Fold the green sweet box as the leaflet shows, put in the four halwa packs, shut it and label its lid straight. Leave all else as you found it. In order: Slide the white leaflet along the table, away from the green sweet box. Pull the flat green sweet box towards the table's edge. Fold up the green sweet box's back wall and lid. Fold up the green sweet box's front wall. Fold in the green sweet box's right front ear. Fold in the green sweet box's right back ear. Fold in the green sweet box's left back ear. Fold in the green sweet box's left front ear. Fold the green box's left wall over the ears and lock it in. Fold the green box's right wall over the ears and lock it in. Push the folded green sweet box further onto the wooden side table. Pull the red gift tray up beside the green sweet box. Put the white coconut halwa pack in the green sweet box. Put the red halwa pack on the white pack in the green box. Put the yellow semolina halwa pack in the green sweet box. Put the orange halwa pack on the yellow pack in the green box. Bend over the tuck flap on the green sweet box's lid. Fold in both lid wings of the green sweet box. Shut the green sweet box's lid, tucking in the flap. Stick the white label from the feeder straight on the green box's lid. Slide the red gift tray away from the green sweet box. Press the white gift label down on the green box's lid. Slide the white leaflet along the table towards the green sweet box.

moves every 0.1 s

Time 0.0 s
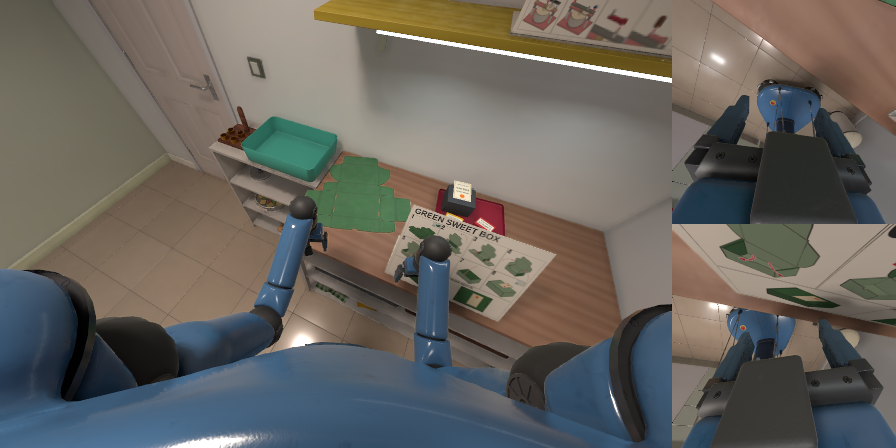C556 R567693321500600500600500496094e557653244 L477684347500600500600500497094e456649274

hold
R497499503502504501500
R493497507504511504500
R491497509505515505500
R491496510506516505500
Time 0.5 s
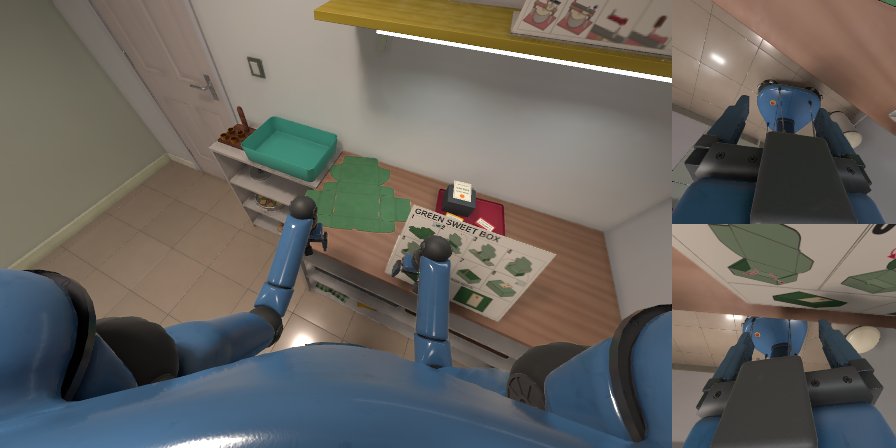C556 R564692324495600506598507479094e557653244 L477684347500600500600500497094e456649274

R491496511507516505500
R491496511506516505500
R491496510506516505500
R491496510507516506500
R491496510506516506500
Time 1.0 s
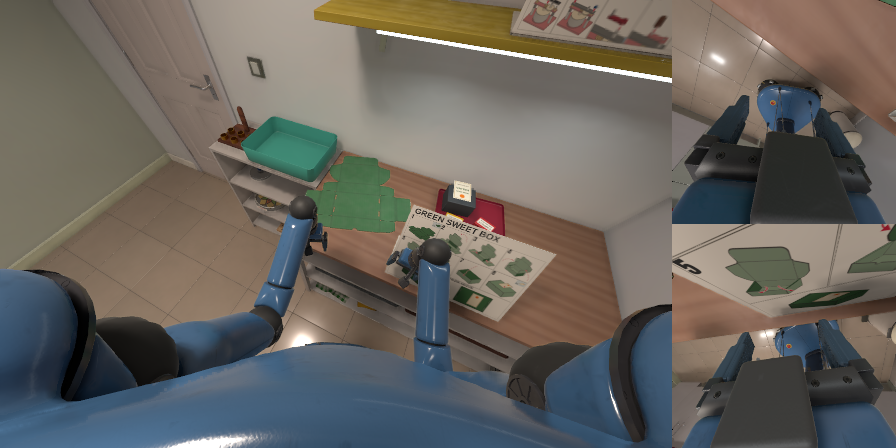C556 R559690330489597521585520452094e556653242 L477684347500600500600500497094e456649274

R491496511506516505500
R491496511506516505500
R491496511507516505500
R492496511507516504500
R492496511507516504500
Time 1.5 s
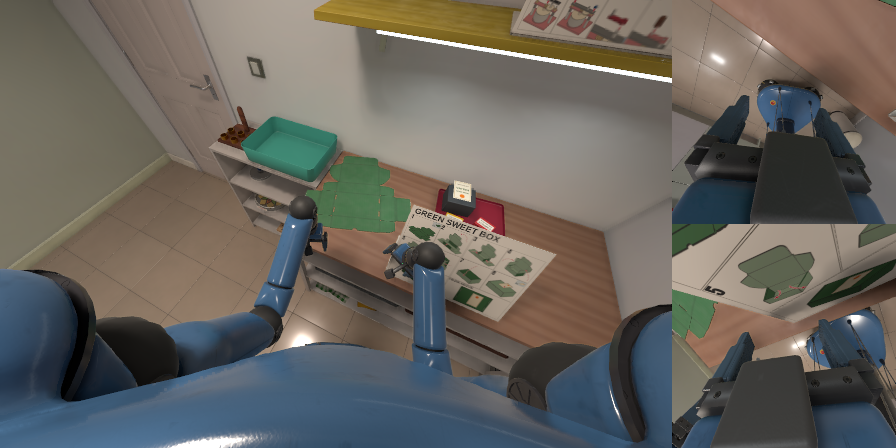C556 R554688337489593536564534431094e556653238 L477684347500600500600500497094e456649274

R491496511507516504500
R491496511507516504500
R492496511507516504500
R492496511508516503500
R491496511508516503500
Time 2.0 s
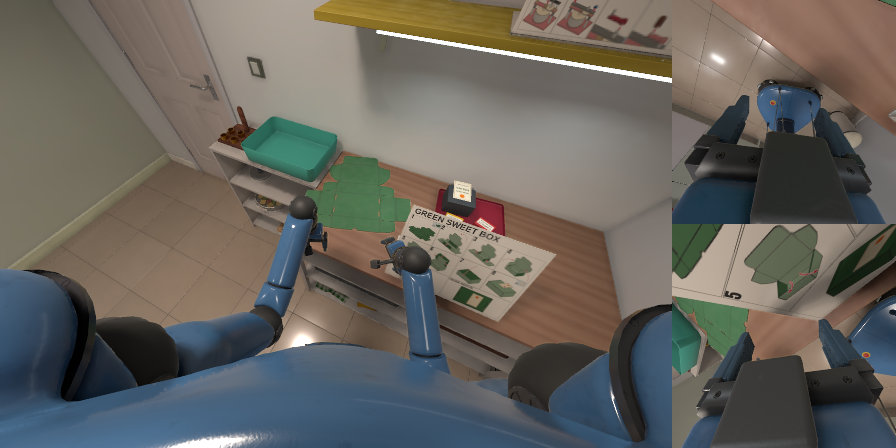C556 R549686343496586551538548421094e557653235 L477684347500600500600500497094e456649274

R491496511507516504500
R492496511507516504500
R492495511507516504500
R492496510507516504500
R492496510507516504500
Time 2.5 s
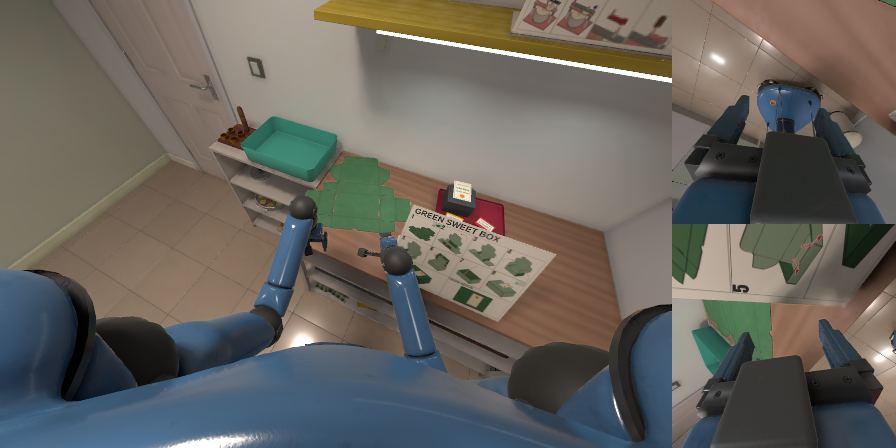C556 R545684349507579561508560421094e559653236 L477684347500600500600500497094e456649274

R497496512506516504500
R504496515505516504500
R511497519503517504500
R517498521501518504500
R519497520501516503500
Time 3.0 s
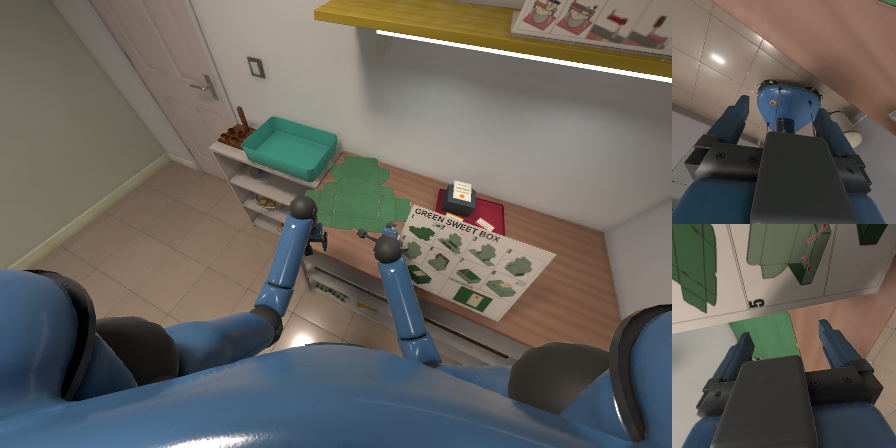C556 R549682359522576561478565427094e556653246 L477684347500600500600500497094e456649274

R518497518501514503500
R515498511500510502500
R512499501500505501500
R510499495
R509499494 L500499499
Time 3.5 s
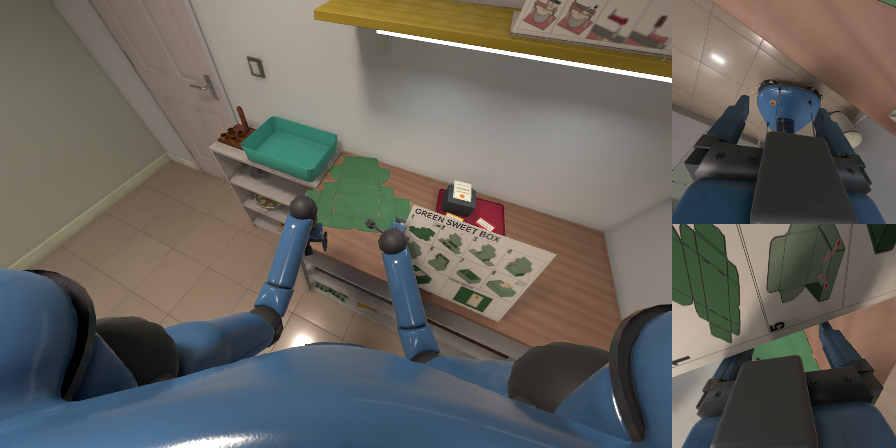C556 R557681361527577558468564431094e555653251 L477684347500600500600500497094e456649274

R507499496
hold
hold
R501500499
R508500496
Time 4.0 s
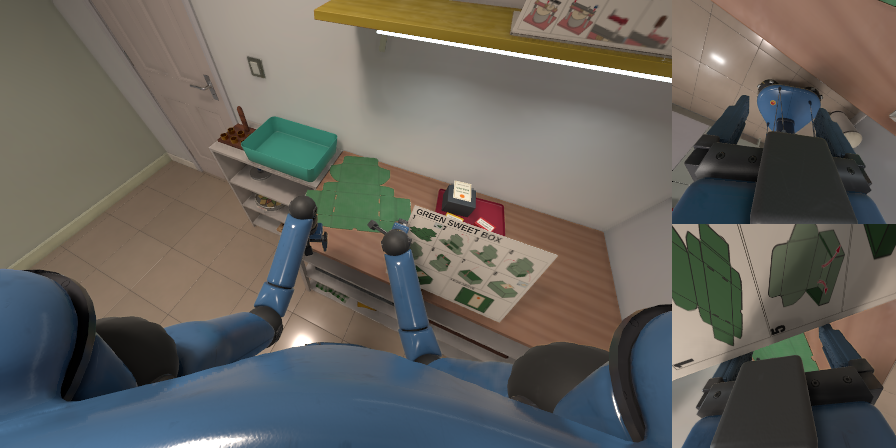C556 R559681360527577558468564430094e556653249 L477684347500600500600500497094e456649273

R517500492
R528500486
R537500482
R541499480
R542500479
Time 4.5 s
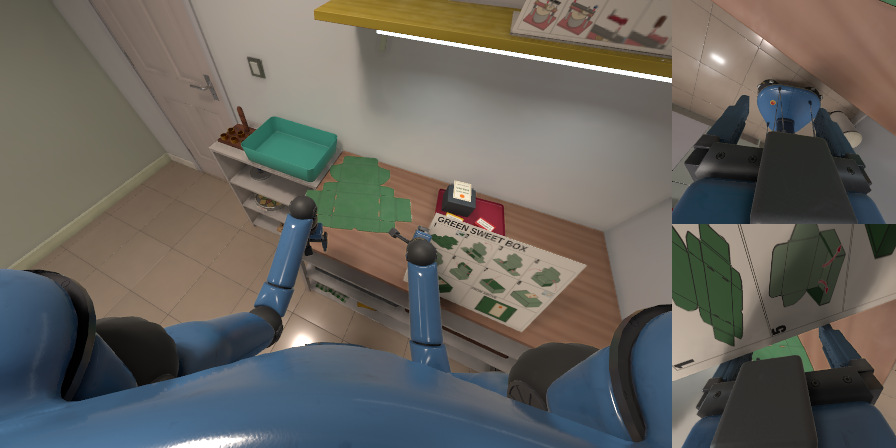C556 R576681352527577558468564431094e557653241 L477684347500600500600500497094e456649274

R541500480
R541500480
R541500480
R542500480
R542500480
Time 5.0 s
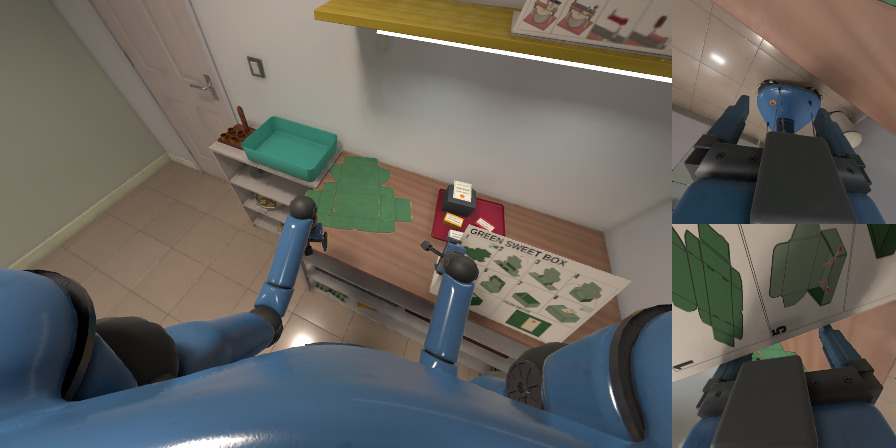C556 R600681342527576559468564431094e553653235 L477684347500600500600500497094e456649274

R541500480
R541500480
R542500480
R542500480
R541500480499500500500
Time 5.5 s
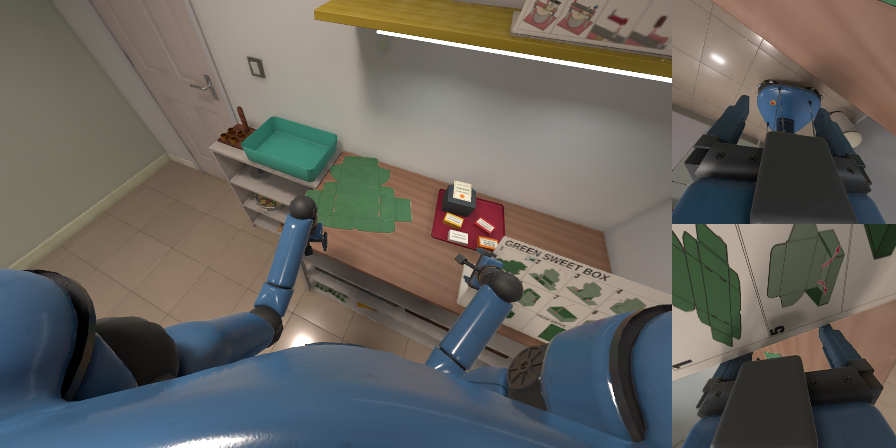C556 R623681331527576559468565431094e552653239 L477684347500600500600500497094e456649274

R540500481
R538500482
R531499485
R523499489
R512500494
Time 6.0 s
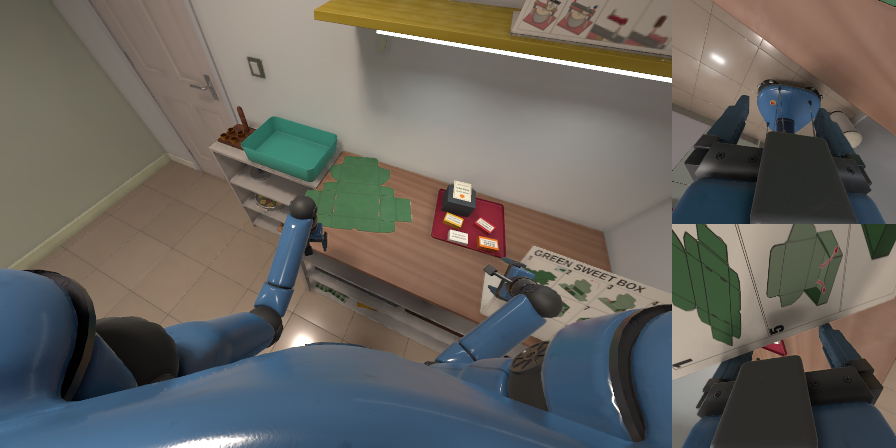C556 R640681323526577559468564430094e559653245 L477684347500600500600500497094e456649274

R504500498
hold
hold
R490499505500500500460 L497501512502500500460
R480499512500499500460 L494502523503499500460
R472500524499497500460 L492502527504499500460
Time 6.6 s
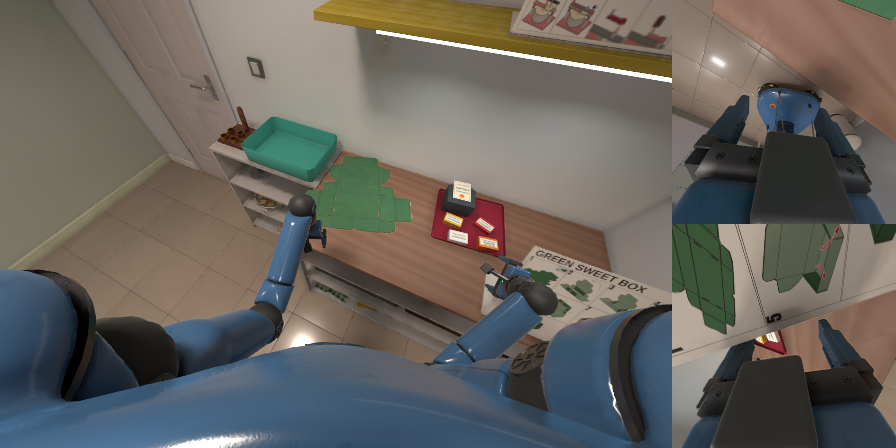C556 R636681326526577559468564430087e557653245 L476685352500600502600500497094e456648277

R467503536498495500460 L492502528504499500500
R465504541497494500460 L492502528504499500460
R466504541497494501460 L493502527505499500460
R467503541498494501460 L493501527505500500460
R466503540498494501460 L493501527504500500460
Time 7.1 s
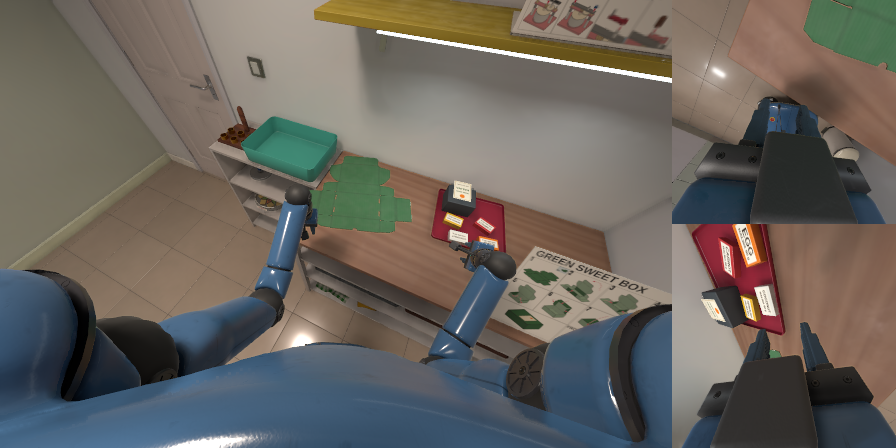C556 R617683347520580557476560424038e560653249 L471686367500599510600500498032e456645285

R466503540498494501462 L493501527504499500468
R465503541498494501500 L493502527505499500500
R465503541498494501500 L493502527505499500500
R466503540498494501500 L492502526504499500500
R466503540498494501500 L493501527504499500500
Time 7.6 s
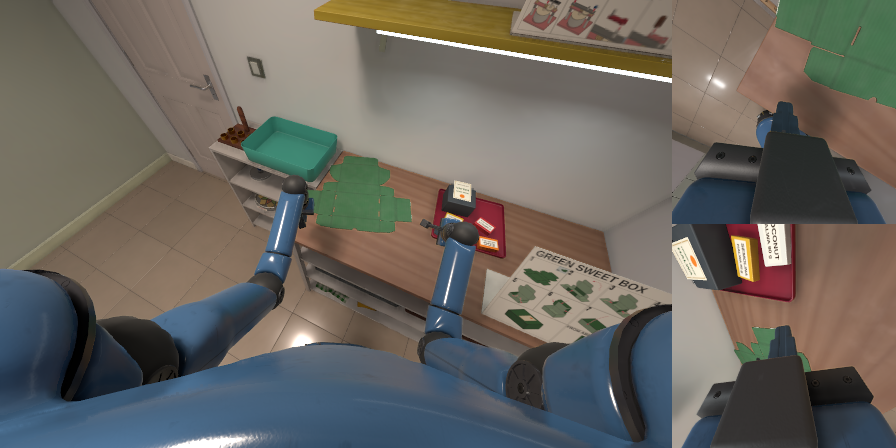C556 R597685369513583555484556419000e563651263 L467687382499598518600501500000e456641294

R466503540498494501500 L493501527504499500500
R466503540498494500500 L493501526505500500500
R466503541498494501500 L493502526505500500500
R466502540498493501500 L492502527504499499500
R466502540498493501500 L492501527504499499500
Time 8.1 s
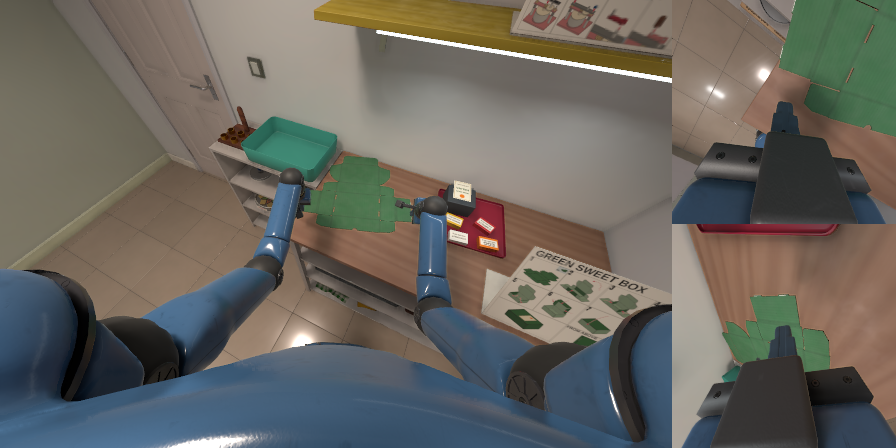C556 R578687392506585552493553415000e562645282 L463688397500597525600500501000e455635303

R466503540498494501500 L493501527504499500500
R466503540497494501500 L493501526504499500500
R466503540497494500500 L493501526505499500500
R468502537498495500500 L494501525505500500500
R481501522499497501500 L496500515
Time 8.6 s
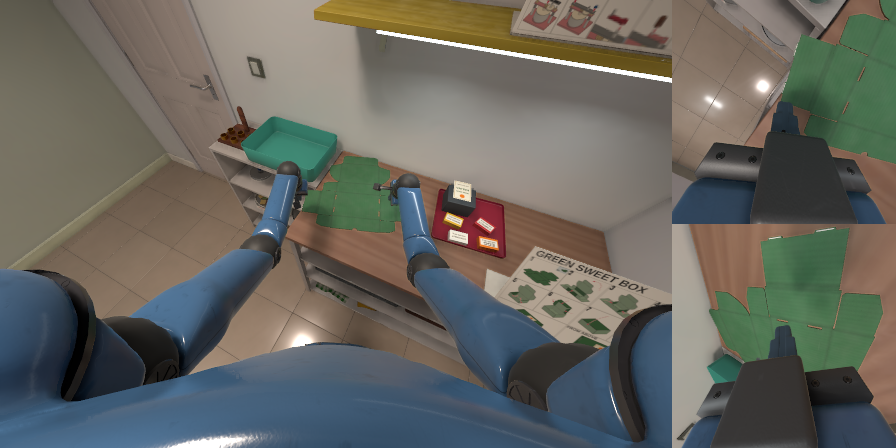C556 R559689413500588548502548412000e557629305 L459689412499594533600500503000e454626313

L498499504
hold
R501498498
hold
hold
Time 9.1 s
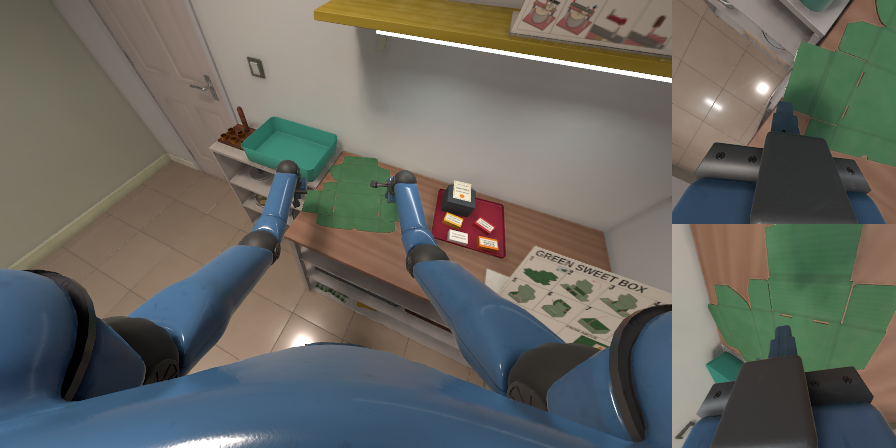C556 R557689415499588548502548412000e557627308 L458689413499594534600500503000e453625315

B501500499
B505502497
B510503494
B515505491
B520506489
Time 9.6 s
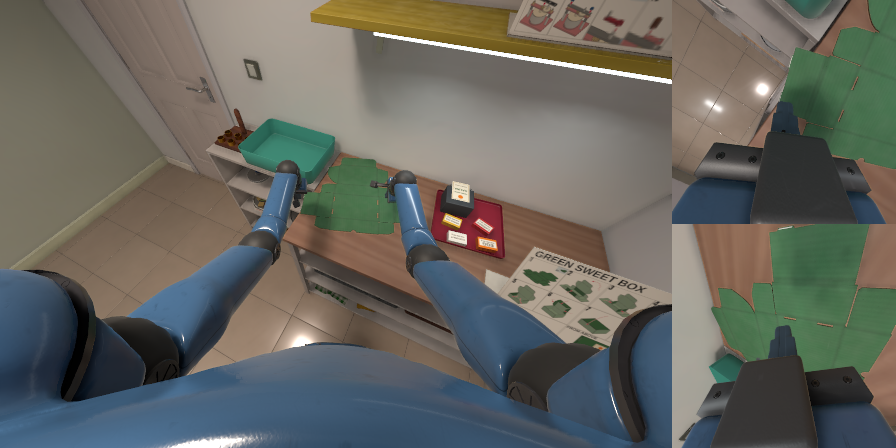C556 R557689416499588548502548412000e557628309 L458689414499594534600500503000e453625315

B524507487
R500501502 B526508485
B527508483
B527508483
B527508484
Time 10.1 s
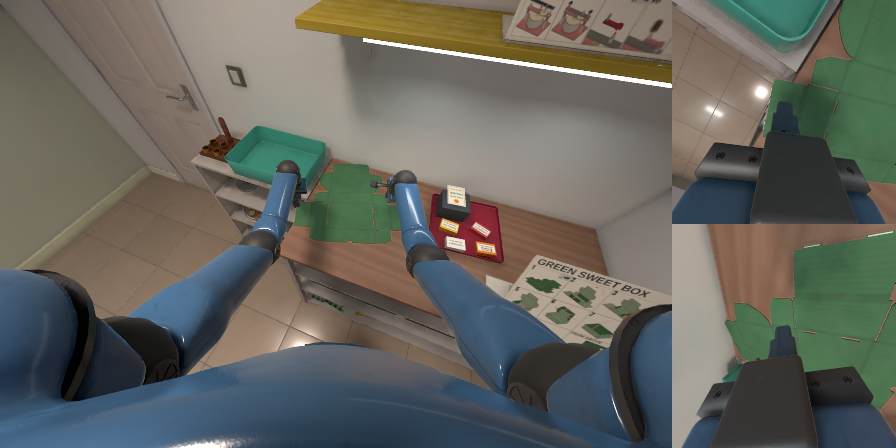C556 R557689415499588548502548412000e557627307 L458689413499594533600500503000e454625314

B525508485
B523507486
B519506488
B515505491
B511503493
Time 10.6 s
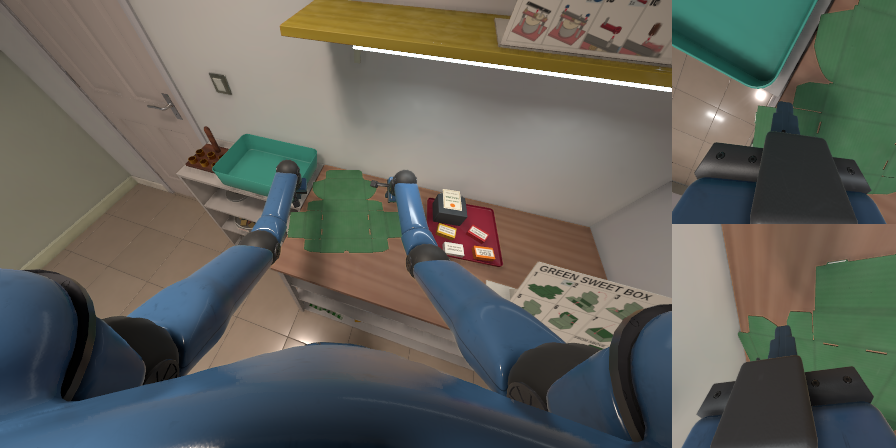C556 R557690415499588548502548412000e557627307 L458690413499594533600500503000e454625313

B506501496
hold
hold
hold
hold
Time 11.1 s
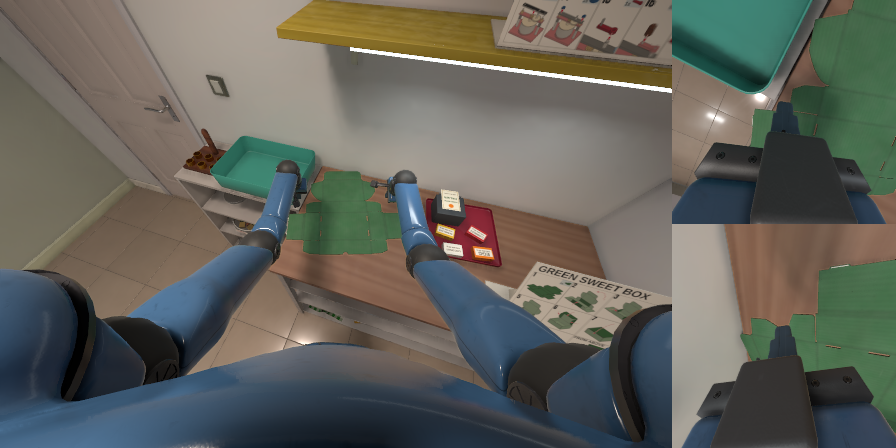C556 R557689415499588548502548412000e557627308 L458689413499594533600500503000e453625314

hold
hold
hold
hold
hold
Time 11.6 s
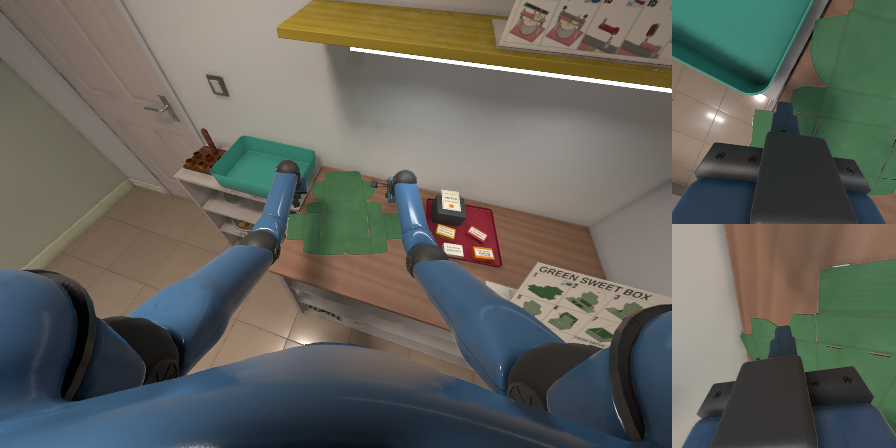C556 R557689415499588548502548412000e557627307 L458689413499594533600500503000e453625314

R500500499 L500500499
R500505500e500505500 L500505500e500505500
R500513500e500514500 L500513500e500514500
R500520500e500520500 L500520500e500520500
R500523500e500520500 L500523501e500520500
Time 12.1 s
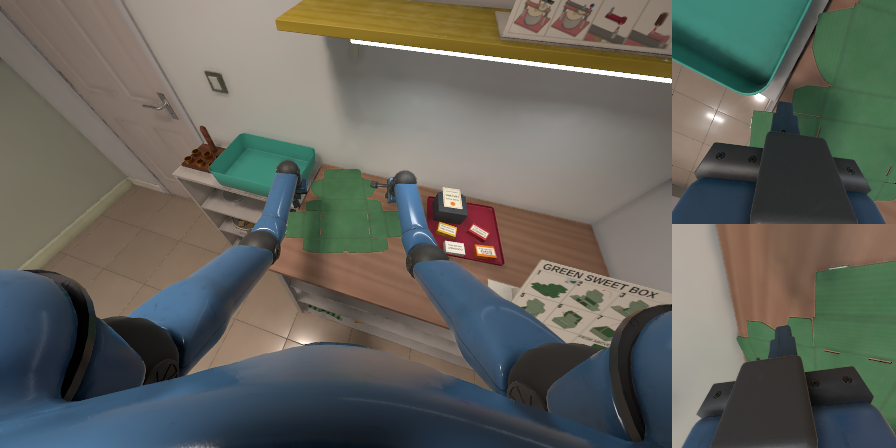C556 R557690415499588548502548412000e557627308 L458690413499594533600500503000e454625314

R500522500e500519501 L500522500e500519501
R500517500e500519500 L500517500e500519500
R500509500e500516499 L500510499e500516499
hold
hold
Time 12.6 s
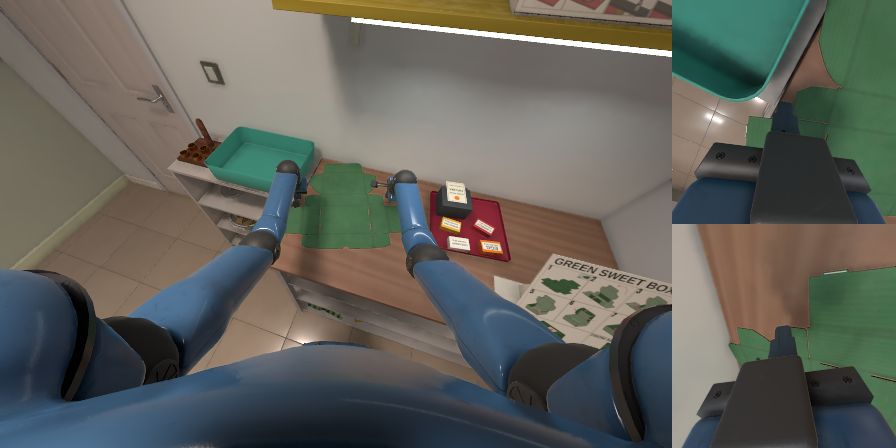C556 R557689415499588548502548412000e557627308 L458689413499594533600500503000e454625314

hold
hold
R500501500 L500501500
R501507499 L501506500
R501513499 L501512500
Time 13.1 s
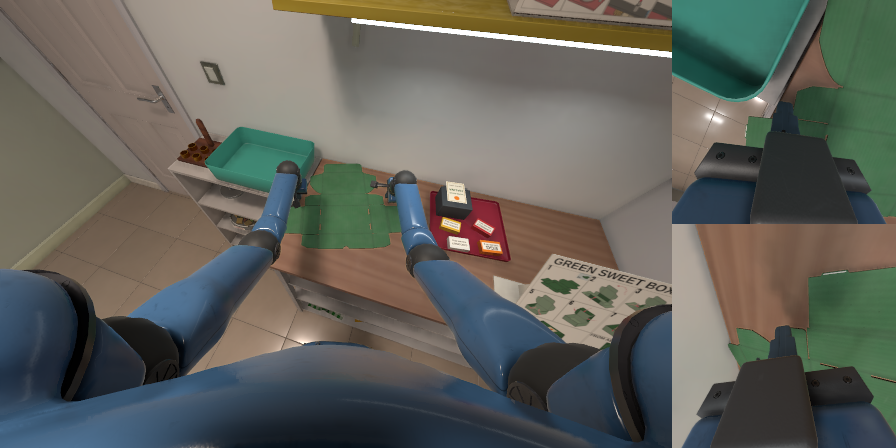C556 R557690415499588548502548412000e557627308 L458690413499594533600500503000e454625314

R502515499 L502515500
R502514500 L502515500
R502515500 L502515500
R501514498 L501513499
R501509493 L501508494
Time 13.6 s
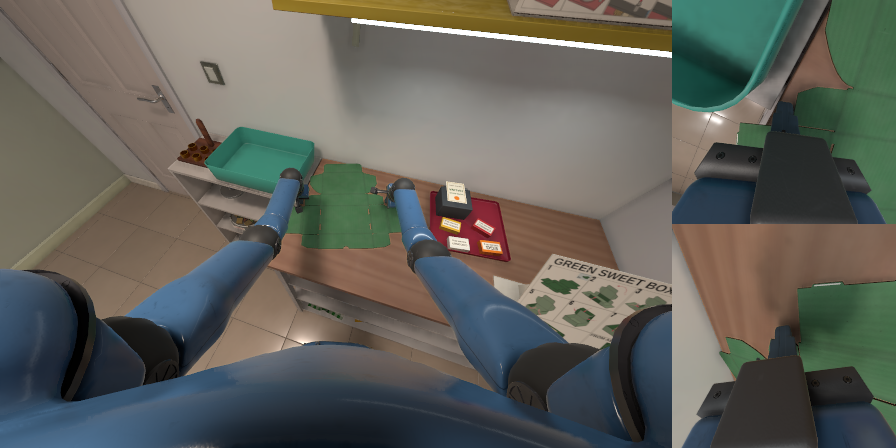C556 R558699415499588548502548412000e558625310 L459699413499594533600500503000e454622316

R500503487 L500503488
R499503472496502500500 L499503479499502500500
R498504460492504500500 L498503473498504500500
R497504455490505500500 L497503471498504500500
R496504455490505500500 L496503472498505500500
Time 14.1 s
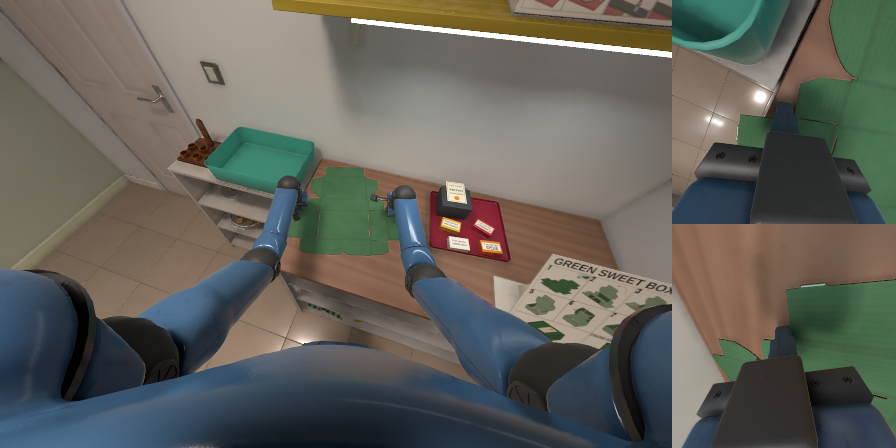C556 R558699401501591541498541409000e557637297 L459699404501594534600500498000e453634305

R496504456492505500500 L496503473498505500500
R496504458494505500500 L497503474498505501500
R496503459496504500500 L498503474497505501500
R496503458497504500500 L498503474497505500500
R496503458498505500500 L498503474498504500500
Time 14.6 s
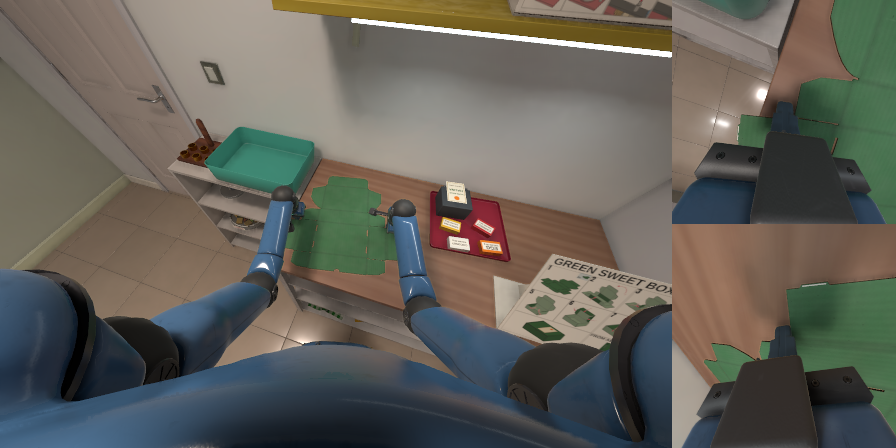C556 R556699379504594534490534407000e556646278 L458699391504594533599500489000e451642292

R496503459498505500500 L498503474498504500500
R496503460497504500500 L498503475498505500500
R495503462497504500500 L498503476498505500500
R495503463497504500500 L498503477498504501500
R496503464497504500500 L498503477498504501500
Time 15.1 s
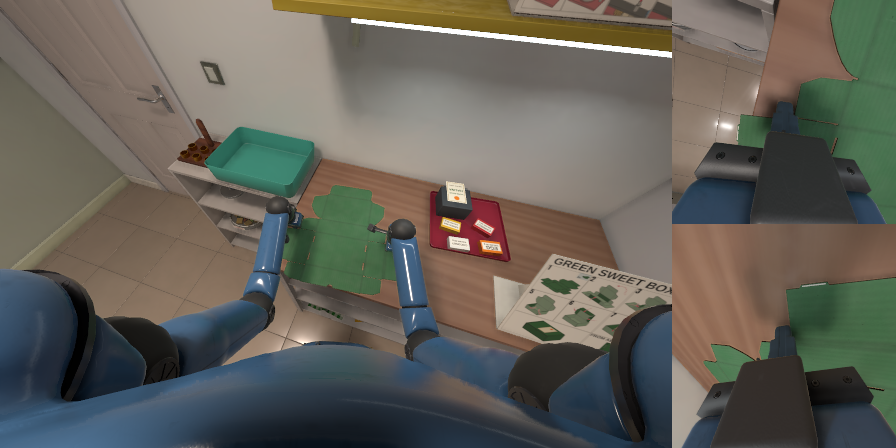C556 R554699359506594533482533408000e556652260 L457699379506594533598500481000e450647280

R496503466497504500500 L499503477497504500500
R496503467498503500500 L499503479498503500500
R496503469498503500500 L499503481499503500500
R497503471498503500500 L499503482499503500500
R497503473498503500500 L499503483498503500500
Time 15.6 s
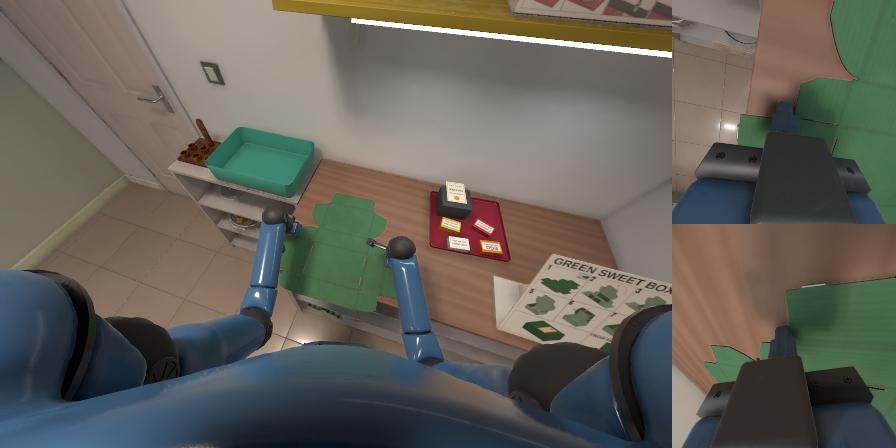C556 R552699343508595532475533409000e557653246 L457699370508595532597500475000e450650272

R497503474498502500500 L499503484498503500500
R497503476498502500500 L500503485499503500500
R497503479498502500500 L500503486
R498503486 L500503490
hold
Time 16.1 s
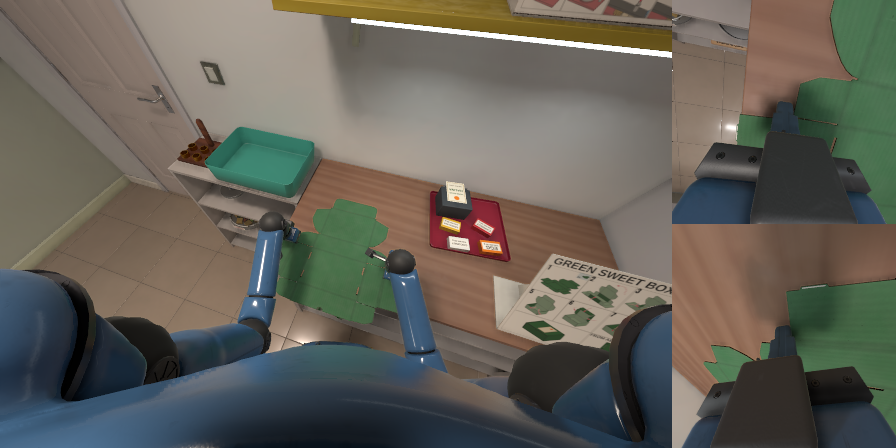C556 R551699334509595531472533410000e558653237 L457699364509595531596500471000e449651267

hold
hold
R501489501498501502540 L500491501
R502478505497502505500 L501481503
R501481506496503510500 L502482504
